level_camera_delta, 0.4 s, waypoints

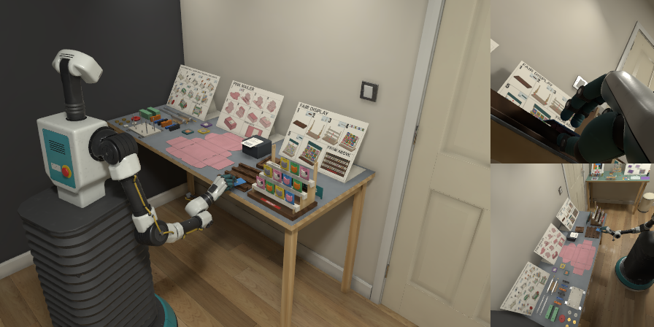R -60 968 1634, 74 30 60, 22 -96 19, 14, tips 15 32 125, 24 61 125, 6 61 125, -10 40 66, -21 39 59. Base. Camera 1798, 0 47 88, 100 0 0

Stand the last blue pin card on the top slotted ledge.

R501501501500500500490t500506500i500495500m500495500r500500500l500500500 B500500500
